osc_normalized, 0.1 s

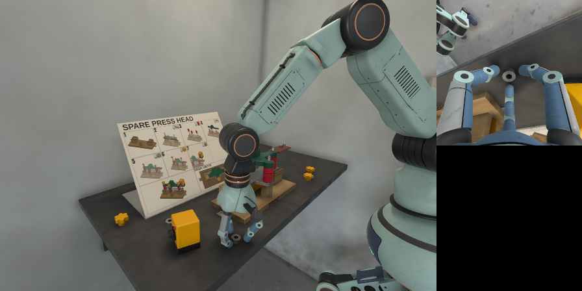R 379 302 14, 0 -1 -100, 94 34 -1, 40, tips 0 -28 146, 24 14 146, -24 14 146. Base. Camera 210 729 391, 44 -85 -29, -89 -46 1

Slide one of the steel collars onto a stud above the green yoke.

[0.000, 0.000, 0.000, 0.000, 0.000, 0.000, 0.55, 0.000, 0.000, 0.000, 0.000, 0.000, 0.000, 0.000, 0.000, 0.000, 0.000, 0.000, 0.000]
